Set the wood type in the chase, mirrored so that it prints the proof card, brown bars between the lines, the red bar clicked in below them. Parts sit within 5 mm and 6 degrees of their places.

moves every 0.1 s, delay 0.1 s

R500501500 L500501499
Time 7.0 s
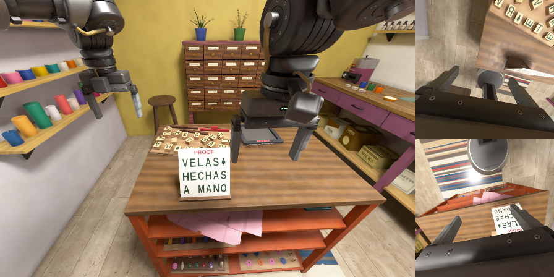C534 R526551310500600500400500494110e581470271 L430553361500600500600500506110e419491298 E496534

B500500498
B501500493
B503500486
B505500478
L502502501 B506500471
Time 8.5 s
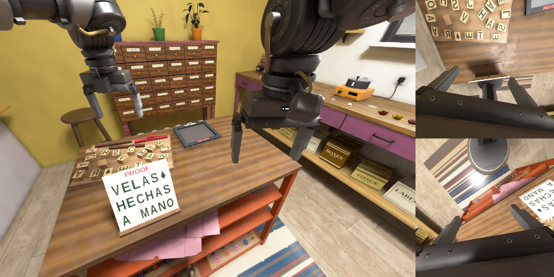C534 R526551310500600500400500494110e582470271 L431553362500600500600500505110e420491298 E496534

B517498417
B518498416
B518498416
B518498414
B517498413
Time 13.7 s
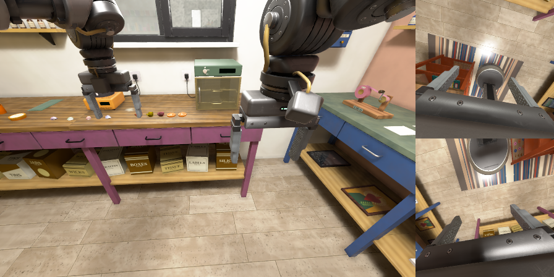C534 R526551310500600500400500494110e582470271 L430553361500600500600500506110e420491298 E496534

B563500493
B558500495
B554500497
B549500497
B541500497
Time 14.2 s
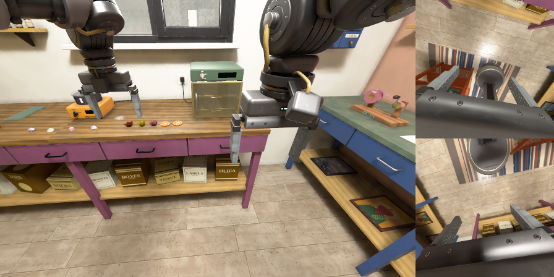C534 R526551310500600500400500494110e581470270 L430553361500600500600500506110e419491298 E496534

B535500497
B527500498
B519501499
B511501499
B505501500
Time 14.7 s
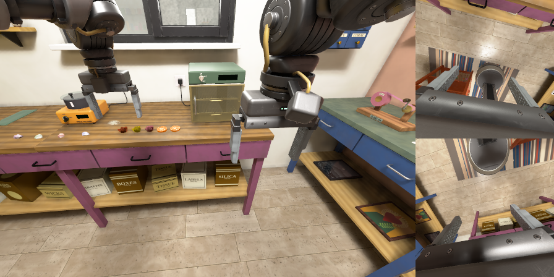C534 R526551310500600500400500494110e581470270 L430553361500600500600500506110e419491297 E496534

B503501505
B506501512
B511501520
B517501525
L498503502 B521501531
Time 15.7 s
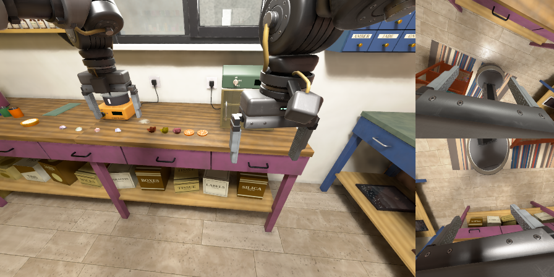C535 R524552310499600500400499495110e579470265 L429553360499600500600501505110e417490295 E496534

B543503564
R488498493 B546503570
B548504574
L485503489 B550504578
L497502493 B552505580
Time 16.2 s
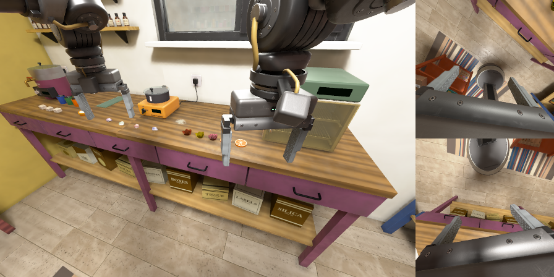C535 R523550307501600500400501494110e580468266 L427553358501600500600499506110e414488291 E496534

L514500497 B554505581
L522498497 B555505582
B555505581
B557505585
B556505584
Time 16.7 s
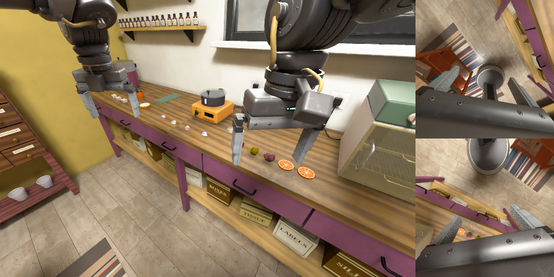C535 R525551307498600500400498494110e579469265 L429551357499600500600501505110e412488291 E496534

L485507497499499498500 B556505583
B556505583
L506499494 B554505579
B553505578
B550504573
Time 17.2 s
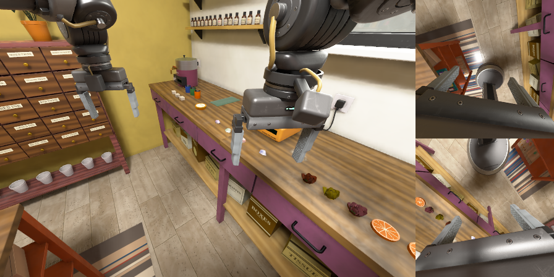C535 R526550307500600500400500494110e581469265 L430551357500600500600500506110e415488292 E496534

B548504569
L492505499 B546504566
B544503562
L498502497 B541503556
B538502552
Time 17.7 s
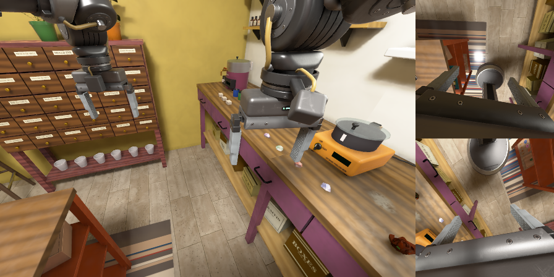C535 R525551307501600499400501494110e583469264 L430553358501600499600499506110e417488291 E496534

B533502550
L494503499 B529502543
L481510507 B526502535
B523501528
L492503501 B519501521
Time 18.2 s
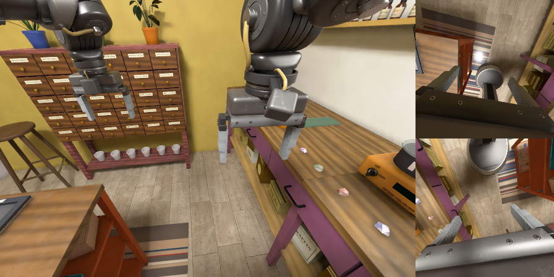C535 R520551310501600499400501494110e573469268 L424554360501600499600499506110e412490295 E496534

L507495494501501501500 B513501514
R513499493 L513493493 B508501510
B504501505
B503501503
R491500502 B507501502
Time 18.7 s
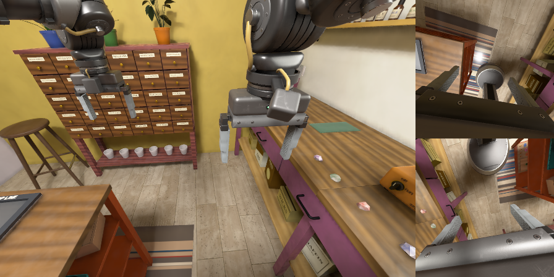C534 R520551310499600500400499494110e569469271 L424552361500600500600500505110e409490297 E496534

B515501502
B524501499
B531500493
L500503503500500500500 B538500489
B544499490
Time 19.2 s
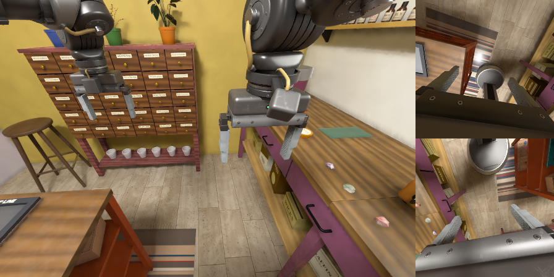C534 R520551310500600500400500494110e570469269 L424552361500600500600500505110e409490295 E496534

B551499491
B556499491
B561499493
B565498494
B570498495
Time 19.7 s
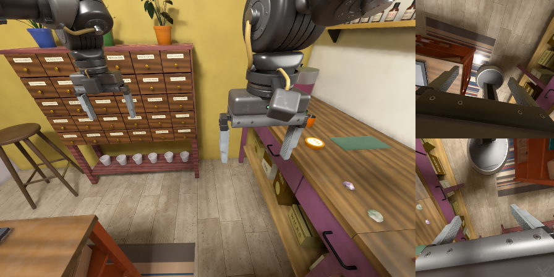C534 R520551310500600500400500494110e570469272 L424552361500600500600500505110e409490297 E496534

B571498497
B573498499
B574498499
B574498501
B574499502
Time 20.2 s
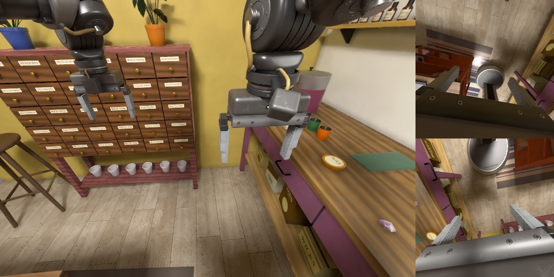C534 R520551310500600500400500494110e570469271 L424552361500600500600500505110e409490297 E496534

B572499503
B570499502
L498502499 B567499501
B563499502
B558499502
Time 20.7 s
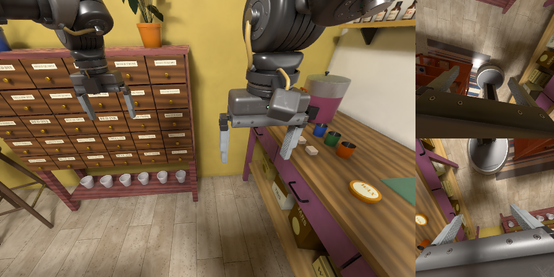C534 R520551310500600500400500494110e570469270 L424552361500600500600500505110e409490296 E496534

B553499503
B547499503
B540499502
B534499502
B527499502
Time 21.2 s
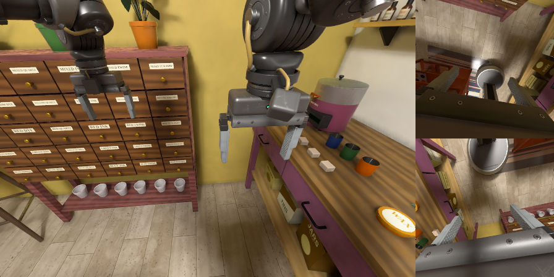C534 R520551310500600500400500494110e570469271 L424552361500600500600500505110e409490296 E496534

B519500503
B510500503
hold
hold
hold
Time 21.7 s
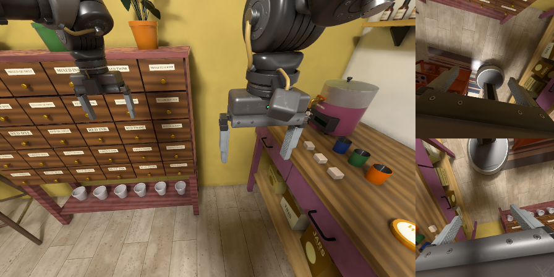C534 R520551310500600500400500494110e570469271 L424552361500600500600500506110e409490297 E496534

hold
hold
hold
hold
hold
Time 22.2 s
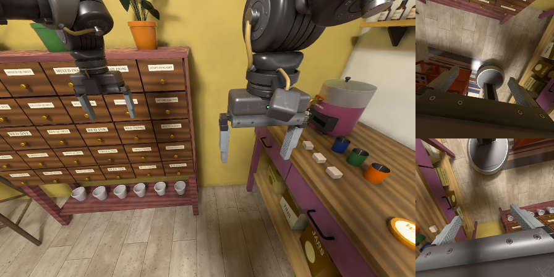C534 R520551310500600500400500494110e570469271 L424552361500600500600500505110e409490297 E496534

hold
hold
R498501500
B502500503
B505500508
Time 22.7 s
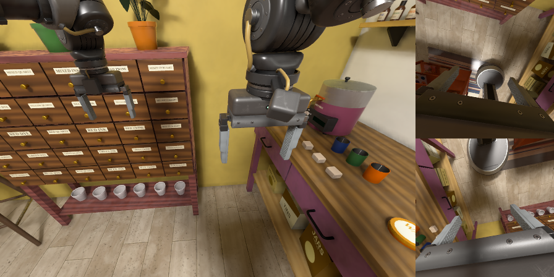C534 R520551310500600500400500494110e570469271 L424552361500600500600500505110e409490297 E496534

B510500516
B514500524
L497503501 B519501531
R497501502 B523501538
B527501544
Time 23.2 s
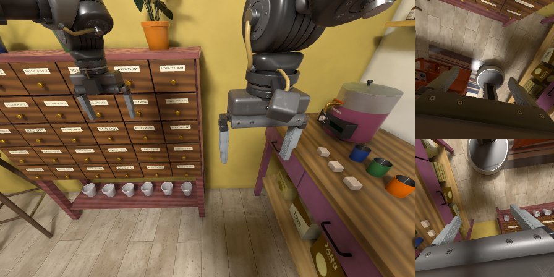C534 R520551310500600500400500494110e570469271 L424552361500600500600500506110e408490297 E496534

L497502499 B531502550
R498501501 B534502556
B537502560
B541503564
B545503571
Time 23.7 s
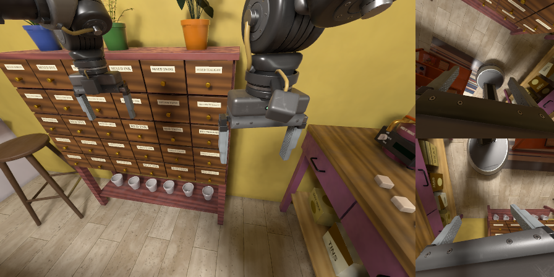C534 R519551310500600500400500494110e570469272 L424552361500600500600500505110e408490297 E496534

B547503573
R497501502 B548504577
B551504583
L506498499 B552505583
B554505582
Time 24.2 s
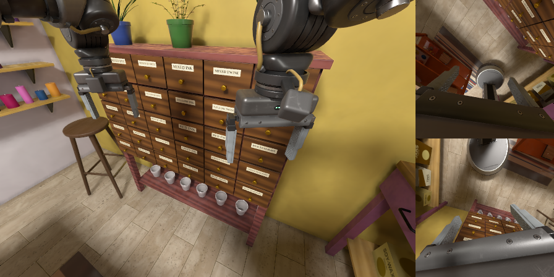C534 R525550310501600500400501494110e583469270 L430553361501600500600499506110e421489297 E496534

B555505584
R499500501500499500500 B555505585
B555505586
B556505587
B555505585
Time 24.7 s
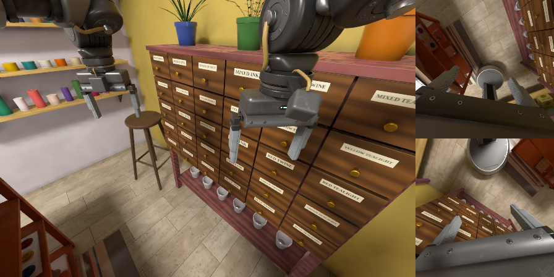C534 R525551310500600499400500493110e582469269 L430553361500600500600500506110e420489296 E496534

B554505582
B553505579
R499498489 B551504578
B549504576
B546504573
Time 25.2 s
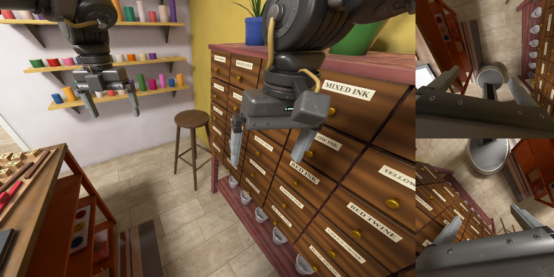C535 R525550307500600500400500493110e583469265 L430552358500600500600500505110e417488292 E496534

B544504570
B541504565
B537504559
L492504498 B534504555
B531503545
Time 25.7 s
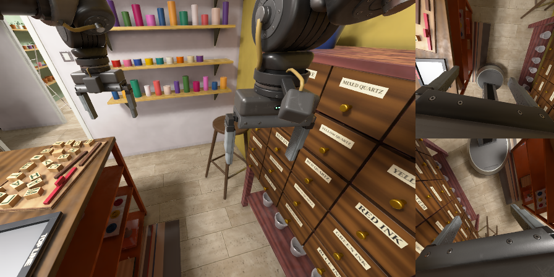C534 R520551310498600500400498493110e568469272 L425550360499600501600501505110e405490298 E496534

R483502507 B528503537
L495503502 B524502529
B519502522
R508498494501501501500 B514502516
R503499496 B510502512
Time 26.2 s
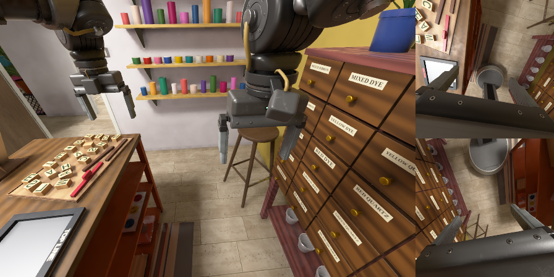C534 R519551310500600500400500494110e569469271 L424552361500600500600500505110e408490297 E496534

L495503501 B506501507
R494501502
hold
hold
hold
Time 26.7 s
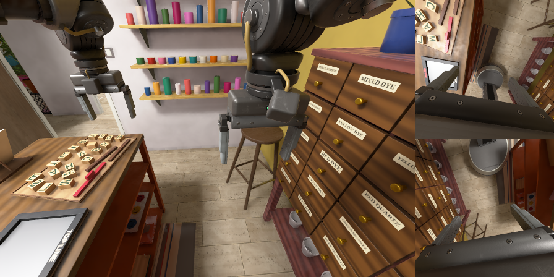C534 R520551310500600500400500494110e570469271 L424552361500600500600500505110e409490297 E496534

hold
hold
L497503500
hold
hold
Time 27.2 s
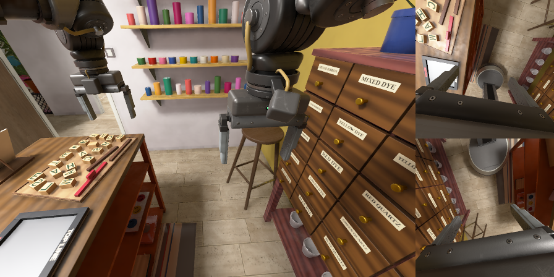C534 R520551310500600500400500494110e570469271 L425552361500600500600500505110e409490297 E496534

hold
R497501500 L498502499 B500500500
R497501500 B504500499
B513500497
B525500492
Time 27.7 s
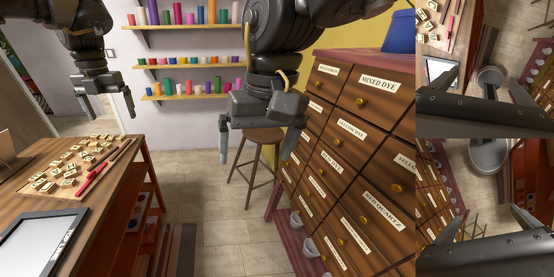C534 R520551310500600500400500494110e570469272 L424552361500600501600500505110e408490298 E496534

B536499483
B546498478
L501504504 B553498477
B560498477
B565497476
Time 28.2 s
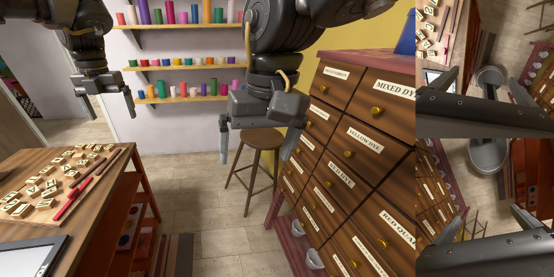C534 R520551309500600500400500494110e570469271 L425552361500600500600500505110e408490297 E496534

B570497476
R499502503 B569497479
B569497480
B567497481
L498501498 B561497485
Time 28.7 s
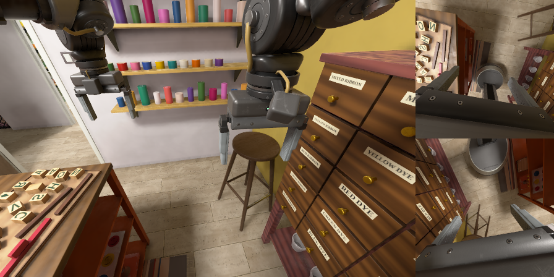C534 R520551309500600500400500494110e570469271 L425553361500600500600500505110e409490296 E496534

B554498488
L498500497 B547498490
B537498492
B527498495
B516498500
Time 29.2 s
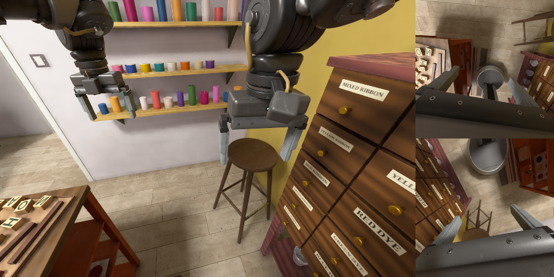C534 R520551309500600499400500494110e571469270 L425553361500600500600500505110e409490296 E496534

hold
B500499506
B499499509
B500499513
B500499518
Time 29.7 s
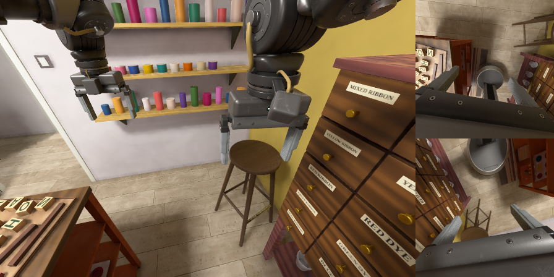C534 R520551309500600500400500494110e570469272 L425552361500600500600500505110e408490298 E496534

B500499525
R496500501 L496502499 B500499530
B500499536
B500499541
B500499545
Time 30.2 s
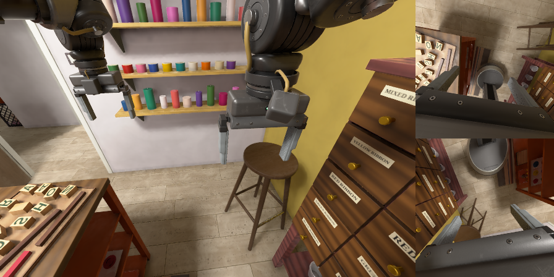C534 R519551309500600500400500494110e570469271 L424552361500600500600500505110e408490297 E496534

B500498550
L497502500 B500498555
B501498560
B501498564
B501498568
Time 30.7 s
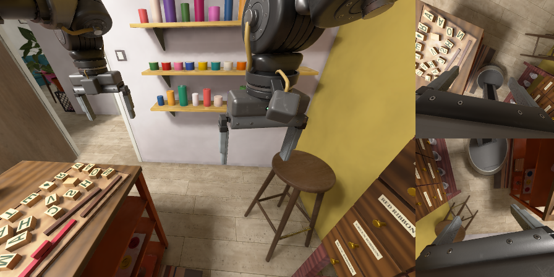C534 R520551309500600500400500494110e572469269 L424552360500600500600500506110e410490299 E496534

R498501501 B500498572
B500498574
L498502499 B501498577
B501498579
B501498584
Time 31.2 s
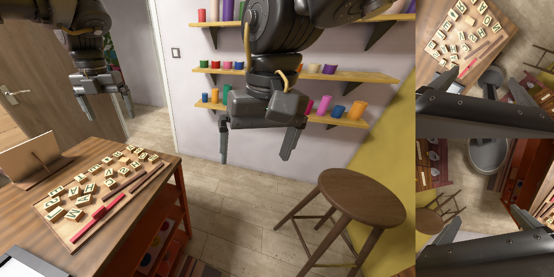C534 R519551309500600500400500494110e572469269 L424552360500600500600500505110e411490299 E496534

B501498585
B501498585
R498500500500499500500 L498501499 B500498588
B500498588
B501498589
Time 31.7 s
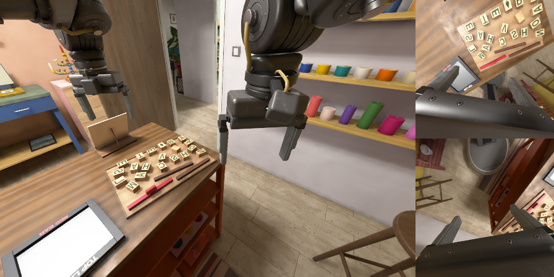C534 R519551309500600500400500493110e570469271 L424552360500600500600500506110e408490297 E496534

B501498589
B501498589
B501498589
B503498595
B502498593
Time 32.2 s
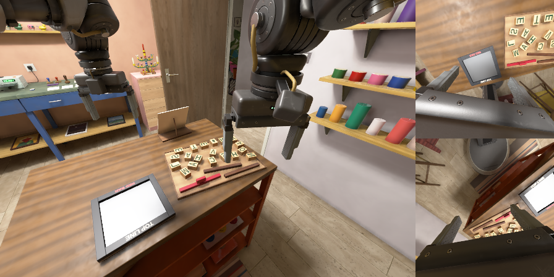C533 R524550313501600501400501493110e582471279 L429553363502600501600498506110e423492305 E496534

B502497586
B503497583
B503497583
B502497583
L494501502500499499500 B501497579
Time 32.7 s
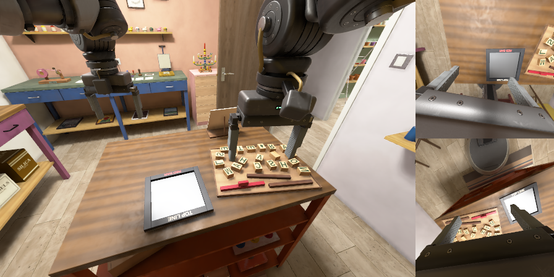C534 R525551313500600500400500493110e581471277 L430553364500600500600500505110e422492304 E496534

B501497575
B502497570
L503499504 B502496566
B502496564
R497501502 B501496560
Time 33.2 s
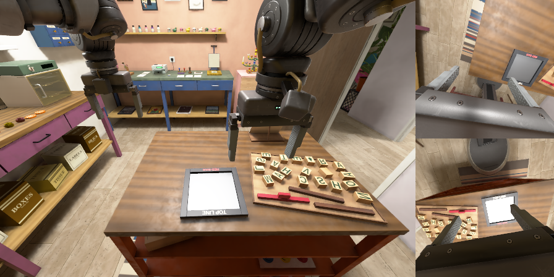C534 R525551313500600500400500493110e581471275 L430553364500600501600500506110e423492306 E496534

B501496557
B501496551
B501496546
R501501502500501500500 B501496542
L500501504 B500496536
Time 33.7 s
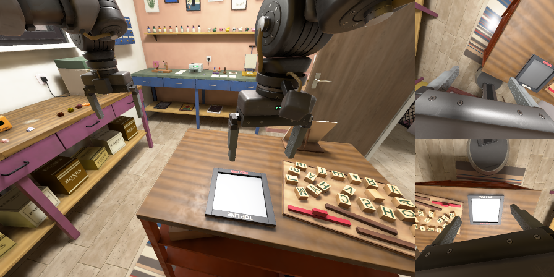C534 R525551313500600500400500494110e579471277 L430553364500600501600500506110e421492304 E496534

B500496532
B501496528
B502496525
R501502502 L501501504 B501496521
R500502503 B501496515
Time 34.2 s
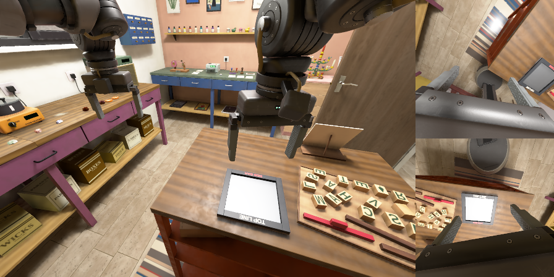C534 R525551313500600500400500494110e579471277 L430553364500600501600500506110e421492304 E496534

R500501502 L500501504
hold
hold
hold
hold
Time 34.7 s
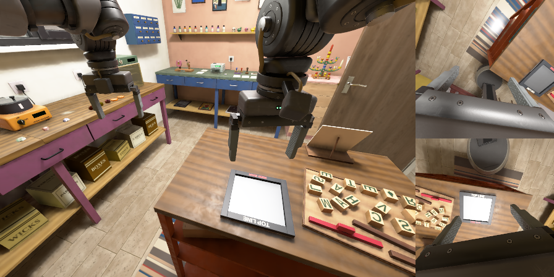C534 R525551313500600500400500494110e580471277 L430553364500600501600500506110e422492304 E496534

hold
hold
hold
L500500503 B500500500
R500498502e506494491 L500496503e491488490
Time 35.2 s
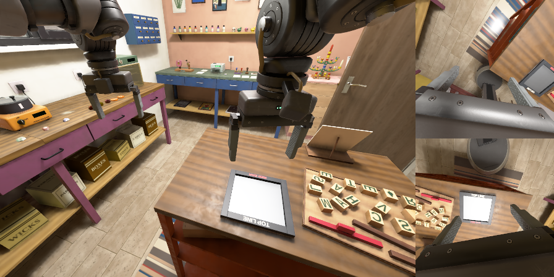C534 R525551313500600500400500494110e580471277 L430553364500600501600500506110e422492304 E496534

R500491502e506487491 L500490504e491481490
R500484502e506480491 L499483504e490474490
R500477500e505476490 L499477502e492470490
R500473500e505475488 L500472502e496468490
R500474502e505475488 L500473503e496468490
